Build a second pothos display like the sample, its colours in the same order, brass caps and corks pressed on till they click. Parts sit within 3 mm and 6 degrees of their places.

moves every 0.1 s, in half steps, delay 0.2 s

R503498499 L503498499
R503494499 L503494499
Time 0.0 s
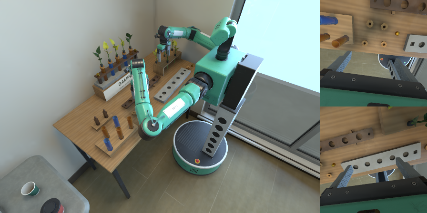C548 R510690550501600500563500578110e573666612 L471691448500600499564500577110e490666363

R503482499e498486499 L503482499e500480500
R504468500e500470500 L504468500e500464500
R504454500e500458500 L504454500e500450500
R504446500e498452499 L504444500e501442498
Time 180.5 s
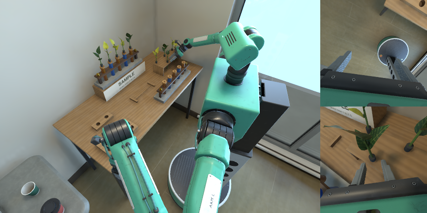C548 R526721593430571492489500599038e631642546 L470661318500600499536501593110e515635242

R501498498
R497500498
R487502494
R478506493
R474510493
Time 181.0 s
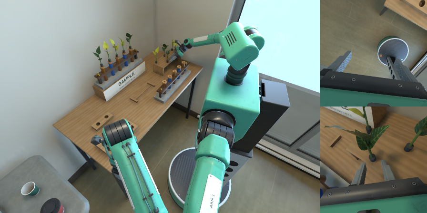C548 R526722593430571492489500599038e631642546 L470661318500600499536501593110e515635242

R474510495
R481506497
R488502497500500500462
R495500497
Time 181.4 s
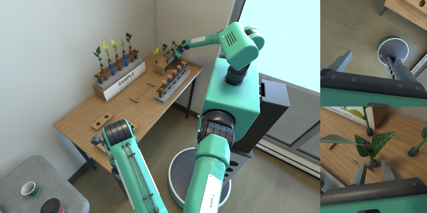C548 R520724592430571492489500599038e626643547 L470661318501600499536501593110e515635242

hold
hold
hold
hold
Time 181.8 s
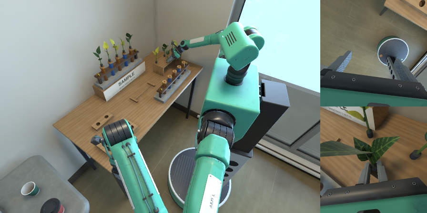C548 R519725592430571492489500599017e626643547 L470661318500600499536501593110e515635242

R501478498
R501458498
R501440498
R502432497
R501426498
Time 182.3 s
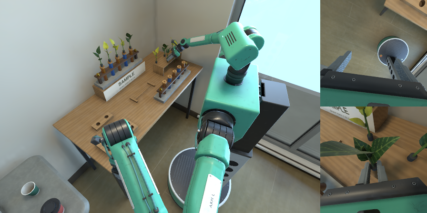C548 R519718592430571492489500599017e628642547 L470661318501600499536501593110e515635242

R502428494
R501428487500498500500
R502426471500496500500
R501432439499492502500
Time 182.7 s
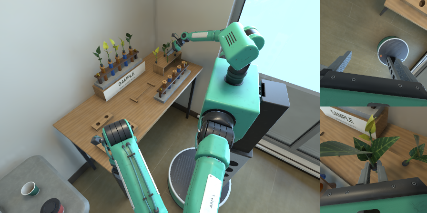C548 R519703591430571492488500599017e633640545 L470661318500600499536501593110e515635242

R501442410499488502500e537498486
R498454392500486500500e539500484
R499462387500486500500e533500486
R498472385500486500500e528500490
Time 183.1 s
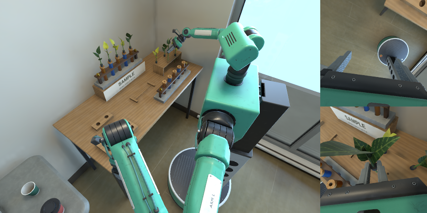C548 R519690575431571487481500598017e641639542 L470661318500600499536501593110e515635242

R499478383500486500500
R499480383499484502500
R499482383497486501500
R497484382498486499500
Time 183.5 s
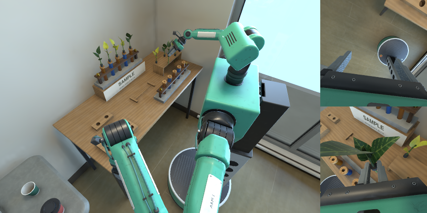C548 R519685551432571481472499596017e647639539 L470661318501600499536501593110e515635242

R496488384500486500500
R494492384500486500500
R491496385500486500500
R485504393500488500500
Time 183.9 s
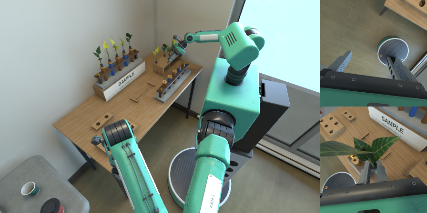C548 R519683526434571474463500593017e648638538 L470661318501600499536501593110e515635242

R482512410499490502500
R481518438499492502500
R485520464498494499500 L503498499
R492512483
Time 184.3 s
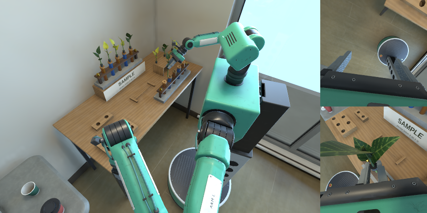C548 R515685507436571469456500590017e642638542 L470661318501600499536501593110e515635242

hold
hold
hold
hold
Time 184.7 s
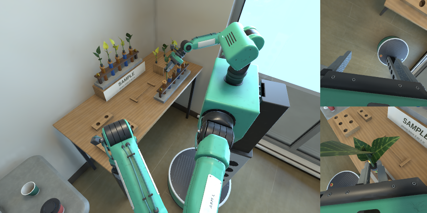C548 R514687505437571468455500589017e639639543 L470661318500600499536501593110e515635242

hold
R502500501
hold
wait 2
R495500497
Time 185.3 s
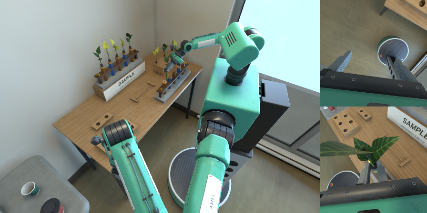C548 R514687505437571468455500589017e639639543 L470661318501600499536501593110e515635242

R488500492
R485502493
R487502494
R492502495
R494502494
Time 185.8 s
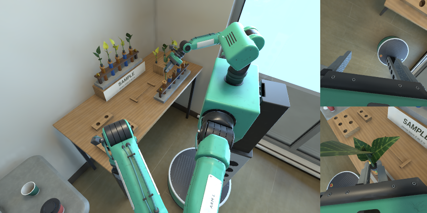C548 R511688504437571468455500589017e636639544 L470661318500600499536501593110e515635242

R498508496
R501516498
R503524499
R503530499
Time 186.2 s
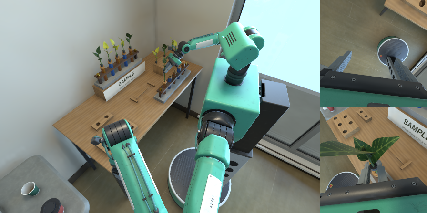C548 R510689504437571468455500589017e634640545 L470661318500600499536501593110e515635242

R501544498
R501554498
R502556501502500501500
R503552499
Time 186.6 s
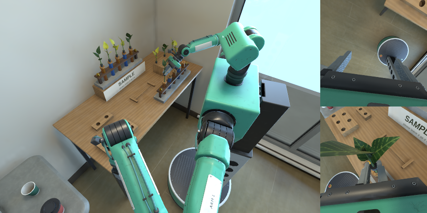C548 R510697503437571468455500589017e632640545 L470661318500600499536500593110e515635242

R503542499
R503530499
R503516499
R501508498
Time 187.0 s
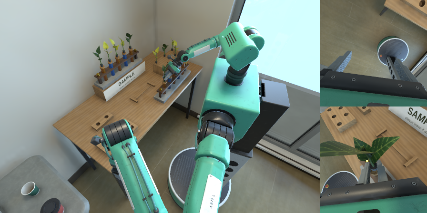C548 R510708503437571468455500589017e630642546 L470661318501600499536501593110e515635242

R503504499
hold
hold
hold
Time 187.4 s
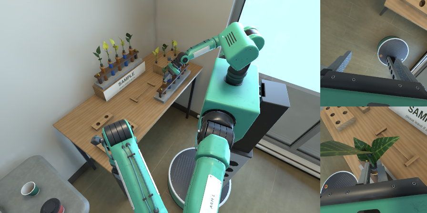C548 R510709503437570468455500589017e630642546 L470661318500600499536500593110e515635242

R502502501500500500521
hold
R501500498
hold
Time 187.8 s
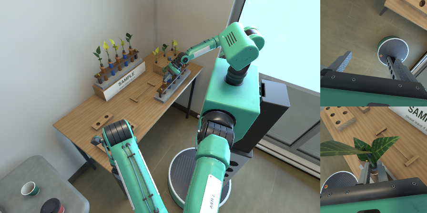C548 R510710504437570468455500589037e630642546 L470661318501600499536500593110e515635242

R511492502
R523486508
R537480517
R543476523e552488479 Le498496499
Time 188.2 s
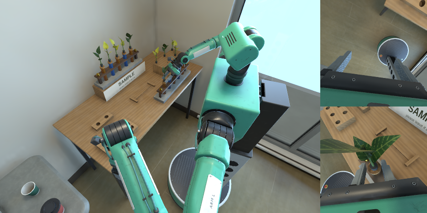C548 R511709504437570468455500589038e632641545 L470661318501600499536500593110e515635242

R539476539
R527482562
R513492587498508499500
R502498601500518500500
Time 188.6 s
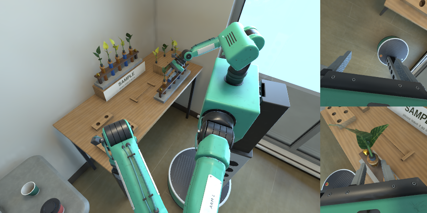C548 R519705511437570468455500589038e642638541 L470661318500600499536500593110e515635242

R494502606500528500500
R491502603500534500500
R487504601500536500500
R486506600500536500500
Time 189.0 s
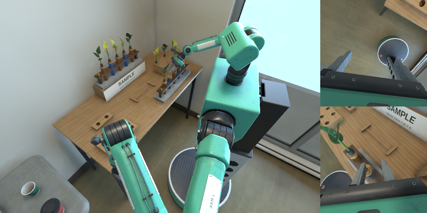C548 R518705532433571477469501595038e644638541 L470661318501600499536501593110e515635242

R484508599500536500500
R481510600502538501500
R478512597502538501500
R476516596500536500500
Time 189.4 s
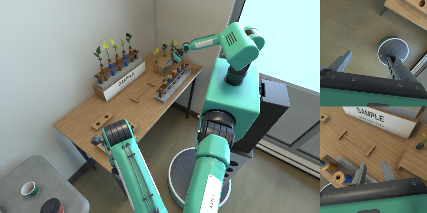C548 R514706553429571495494501600038e640638543 L470661318500600499536501593110e515635242

R473520594501536498500
R469524592503538499500
R469532582502534501500
R469542566500528500500
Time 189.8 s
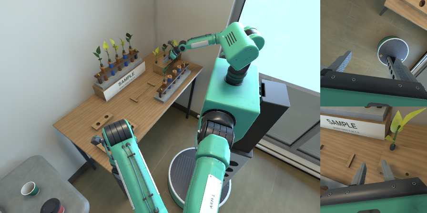C548 R508711573431571514520500598038e630641546 L470661318500600499536501593110e515635242

R472542547500522500500
R477534525502514501500
R485520512502508501500
R494506501
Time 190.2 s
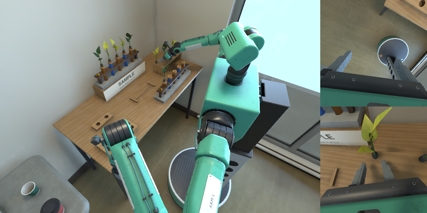C548 R501719586435571526538501592038e620645549 L470661318500600499536501593110e515635242

hold
hold
hold
hold
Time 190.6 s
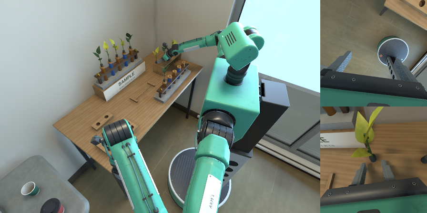C548 R499721587435571528540500592038e619646549 L470661318500600499536501593110e515635242

R492504502e482498505
R482506505
R476508508
R477512509
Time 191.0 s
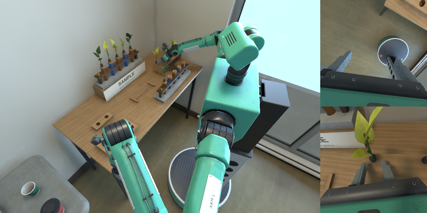C548 R497722587435570528540500592038e616646550 L470661318500600499536501593110e515635242

R480510509
R487504506500500500462
R492502502
hold
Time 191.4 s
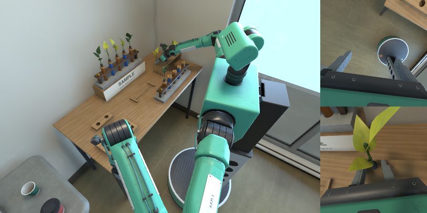C548 R493725589435571528540500592030e611648550 L470661318501600499536501593110e515635242

hold
hold
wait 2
R503480499
R503460499
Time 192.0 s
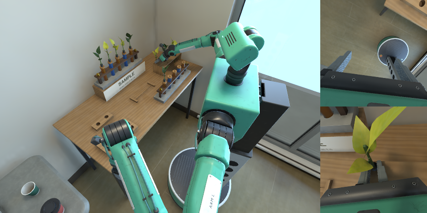C548 R492725589435571528540500592017e610648550 L470661318500600499536501593110e515635242

R501440498
R502432497
R501428498
R501428498
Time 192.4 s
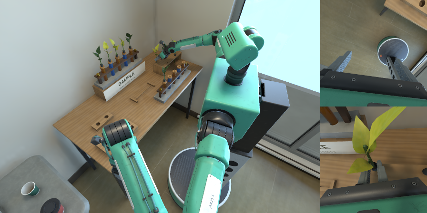C548 R493714589435571528540500592017e614645550 L470661318500600499536501593110e515635242

R504428491500494500500
R511428479500488500500
R525434450500478500500
R538442422500468500500
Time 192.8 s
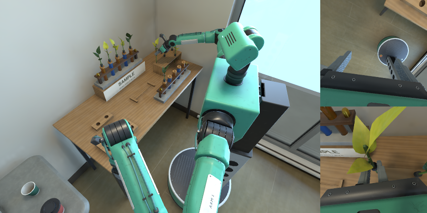C548 R493700588434571526536500593017e618643549 L470661318501600499536501593110e515635242

R546454406500462500500
R550466397500462500500
R551476395500462500500
R552482393500462500500
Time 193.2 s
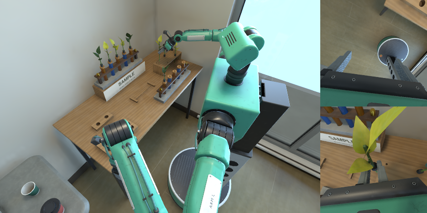C548 R502690570430571509513500599017e632640546 L470661318500600499536501593110e515635242

R552488393498462499500
R553488391498462499500e551500476
R553490391500460500500e548504476
R552492393500460500500e544504476
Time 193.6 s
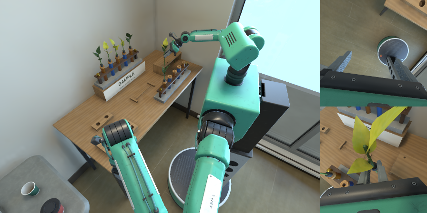C548 R514686548430571491486499599017e644638540 L470661318501600499536501593110e515635242

R546494399497464501500
R540500409498468499500
R525506431498476499500
R512510455500484500500
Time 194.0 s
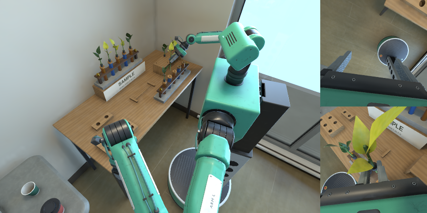C548 R524685528435571473461500592017e652639536 L470661318500600499536501593110e515635242

R504508479500492500500
R503504492
hold
hold
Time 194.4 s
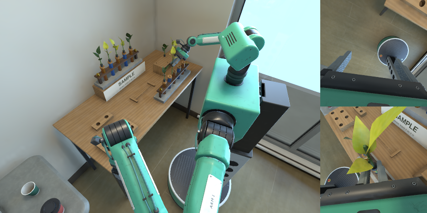C548 R525687522437571468455500589017e653639536 L470661318501600499536501593110e515635242

R493498496
R487500491
R483502489
R487504491
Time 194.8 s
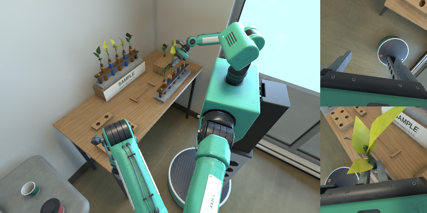C548 R524687521437571468455500589017e651639536 L470661318500600499536501593110e515635242

R490504494
R494506494
R498510496
R501516498
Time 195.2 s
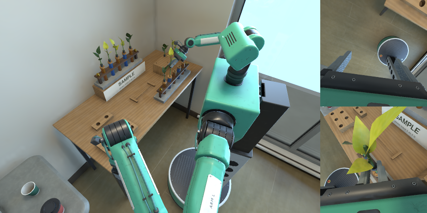C548 R521688520437571468455500589017e648639538 L470661318501600499536501593110e515635242

R502522501
R503532499
R503544499
R503554499
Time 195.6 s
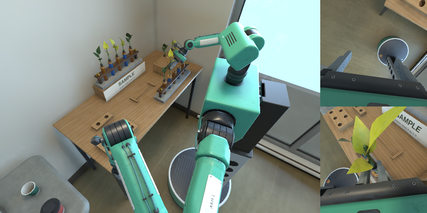C548 R521693519437571468455500589017e647638539 L470661318500600499536500593110e515635242

R503556499
R503552499
R503540499
R503530499
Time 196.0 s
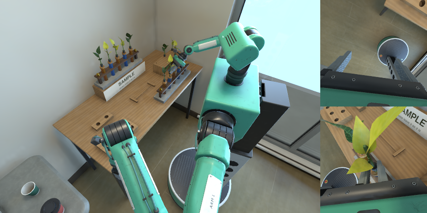C548 R521705519437571468455500589017e645638540 L470661318500600499536501593110e515635242

R500518500
R501510498
hold
hold
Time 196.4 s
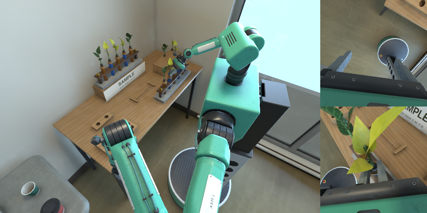C548 R521709519437571468455500589017e643639541 L470661318500600499536501593110e515635242

hold
R503502499500500500521
hold
hold
hold
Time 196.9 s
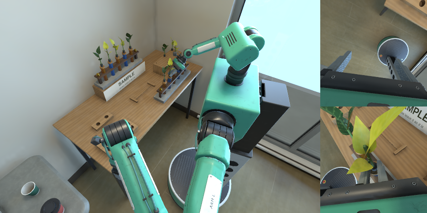C548 R521710519437571468455500589032e643639541 L470661318500600499536500593110e515635242

R504496500
R517488506
R534480514
R548474526500504500500e552498471
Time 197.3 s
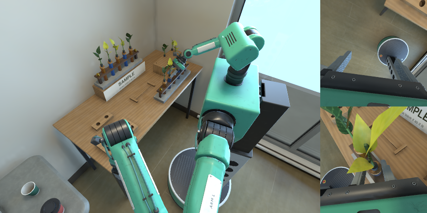C548 R521710520437571468455500589038e645638540 L470661318501600499536501593110e515635242

R556472538500508500500
R557478563500518500500
R554488587500526500500
R544498602500532500500
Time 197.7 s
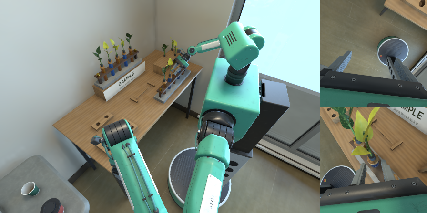C548 R531704527436571471459500591038e656637533 L470661318500600499536500593110e515635242

R535504608500534500500
R531510610500536500500
R528512611500538500500e505504496
R527514610500536500500e499504502
